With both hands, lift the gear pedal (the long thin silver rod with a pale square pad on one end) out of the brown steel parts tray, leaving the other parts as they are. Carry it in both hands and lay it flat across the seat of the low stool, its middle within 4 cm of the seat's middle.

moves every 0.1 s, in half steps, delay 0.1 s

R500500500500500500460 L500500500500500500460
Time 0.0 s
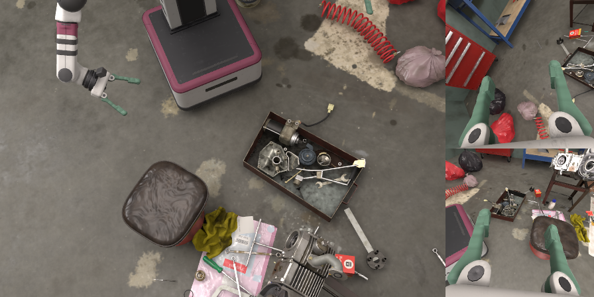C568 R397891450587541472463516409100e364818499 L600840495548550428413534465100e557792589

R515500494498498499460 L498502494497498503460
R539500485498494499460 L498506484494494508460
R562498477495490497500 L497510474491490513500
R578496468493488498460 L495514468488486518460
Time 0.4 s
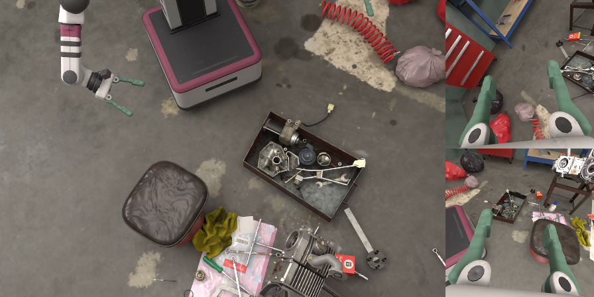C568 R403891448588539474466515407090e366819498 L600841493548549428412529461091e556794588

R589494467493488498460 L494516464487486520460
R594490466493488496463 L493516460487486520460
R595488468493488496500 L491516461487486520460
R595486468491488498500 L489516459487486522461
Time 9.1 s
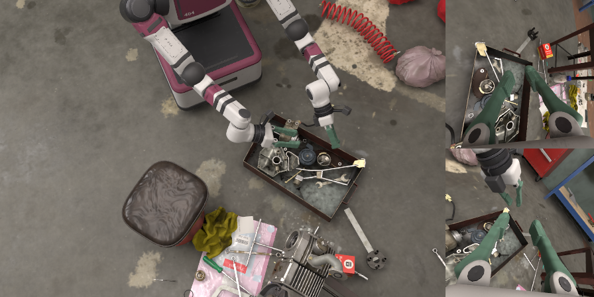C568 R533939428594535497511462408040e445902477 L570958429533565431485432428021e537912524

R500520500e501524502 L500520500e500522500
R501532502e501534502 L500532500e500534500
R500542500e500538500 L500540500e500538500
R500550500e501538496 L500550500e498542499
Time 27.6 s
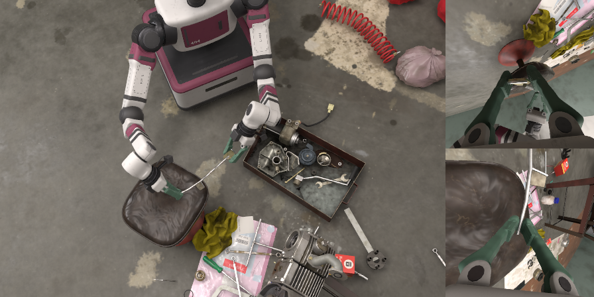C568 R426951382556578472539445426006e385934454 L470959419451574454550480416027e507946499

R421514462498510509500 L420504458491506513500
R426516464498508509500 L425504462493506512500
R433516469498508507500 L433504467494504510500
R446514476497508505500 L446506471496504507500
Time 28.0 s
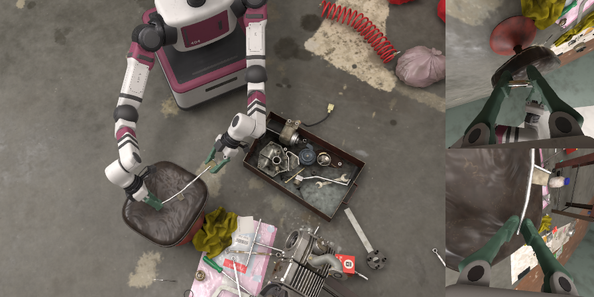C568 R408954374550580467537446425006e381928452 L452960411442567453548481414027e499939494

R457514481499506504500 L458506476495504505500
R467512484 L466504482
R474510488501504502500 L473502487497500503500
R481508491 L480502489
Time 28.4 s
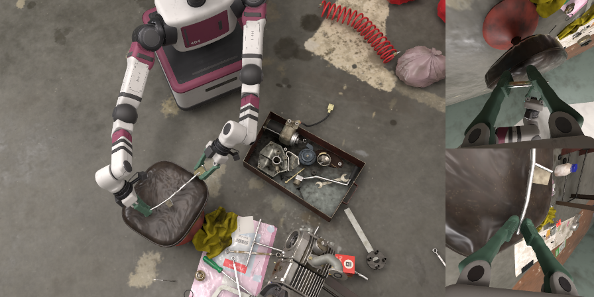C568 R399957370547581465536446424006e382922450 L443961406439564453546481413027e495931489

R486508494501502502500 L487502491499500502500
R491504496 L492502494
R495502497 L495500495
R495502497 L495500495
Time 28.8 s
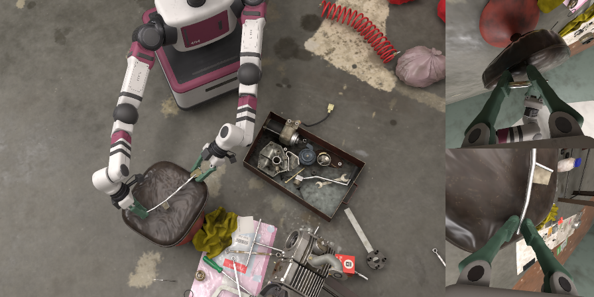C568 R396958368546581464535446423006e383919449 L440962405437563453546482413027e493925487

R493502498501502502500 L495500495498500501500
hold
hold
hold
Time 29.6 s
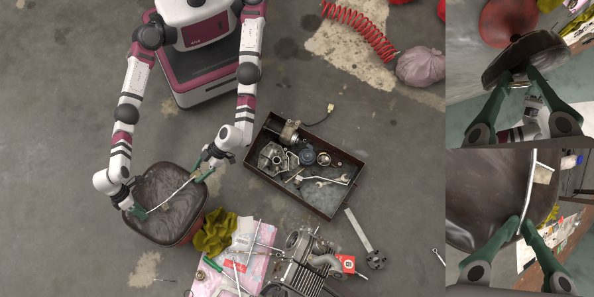C568 R396960367545581463535446423006e384919448 L440963404438563453546481413027e492922486

R500498500
hold
hold
hold
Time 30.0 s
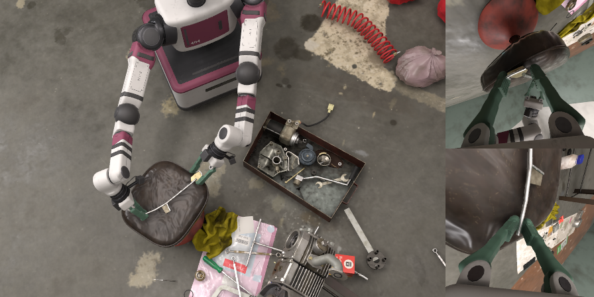C568 R396960367545581463535446423006e384919448 L440963404439563453546480414043e492922486

hold
L500498500
R496500501501502504500 L504490505
R494500500505504509500 L511482509500500500503
R491500498506506513500 L523470516
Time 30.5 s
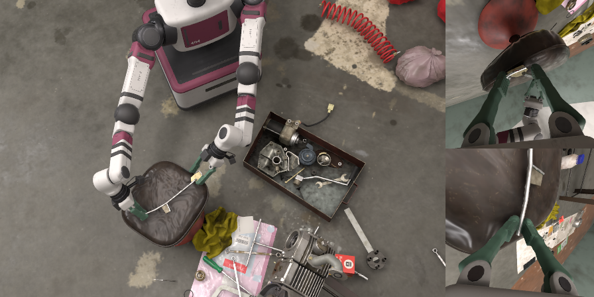C568 R395960367544582463535447423006e384919448 L440962404439563453546480414043e492924487

R490500501507506517500 L531454523500500500507
R490502501506506515500 L537440527
R492500500506506513500 L538432531
R496500499505504509500 L532436526
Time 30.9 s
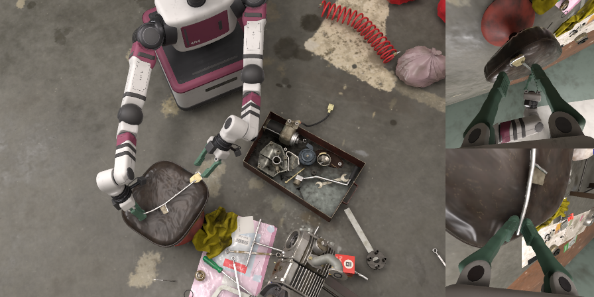C568 R393961367532588466537455419006e389916446 L448951409439563452547480414043e498934491

R498500499502502506510 L522450521
L511472511
L503490503
L500498500
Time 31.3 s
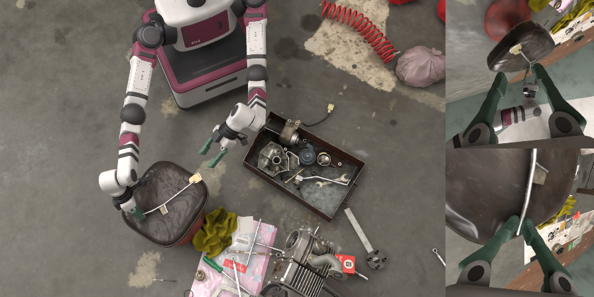C568 R393961367529590467538458418006e391915446 L452942413439564452547480414050e500934491

hold
hold
R498498501
R497488505
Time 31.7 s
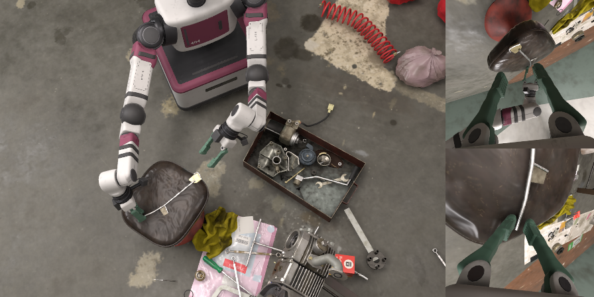C568 R392961367529590467538458418016e391915446 L452942413439564453546480414050e500934491

R496474507500500500514
R491456511
R486440516500500500524
R484430519
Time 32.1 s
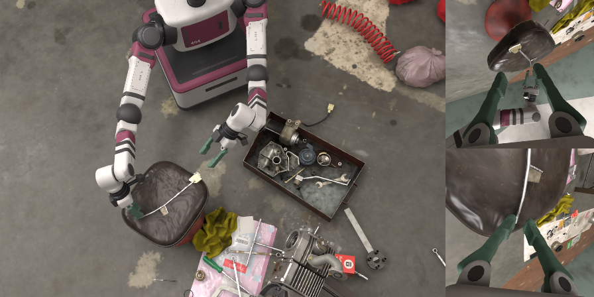C568 R391953369528590467537458418016e387917447 L452942413439564453546480414050e500934491

R484432519
R488446516
R492464510
R497482503
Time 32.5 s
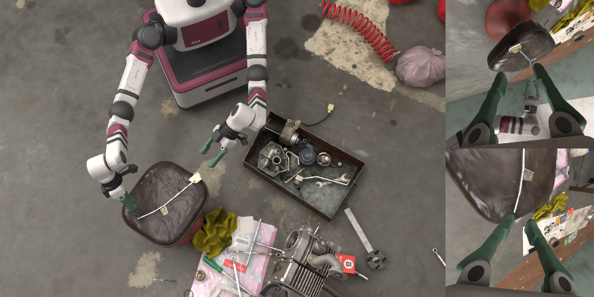C568 R388940373528590466537457418025e381914448 L452942413439563453546480414050e500934491

hold
hold
hold
hold
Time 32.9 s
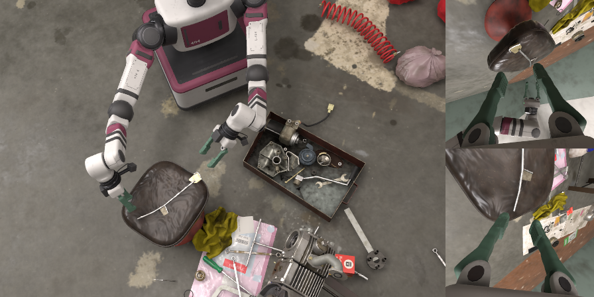C568 R387939373529590467537458418040e380913448 L452942413439564453546480414050e500934491

hold
hold
hold
hold
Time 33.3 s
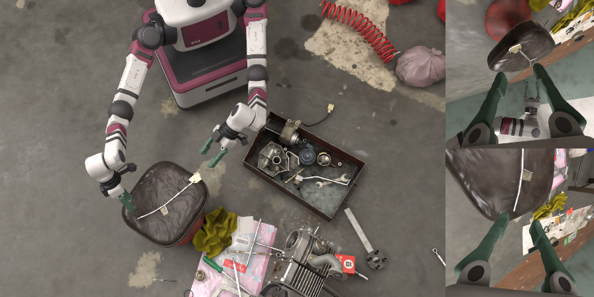C568 R387939373529590467537458418040e380913448 L452942413439564453546480414050e500934491

hold
hold
hold
hold
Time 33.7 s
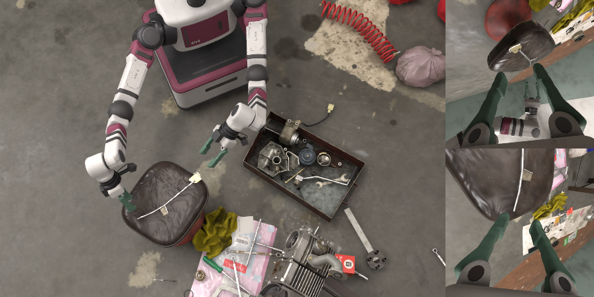C568 R387939373529590467537458418040e380913448 L452942413439564453546480414050e500934491

done
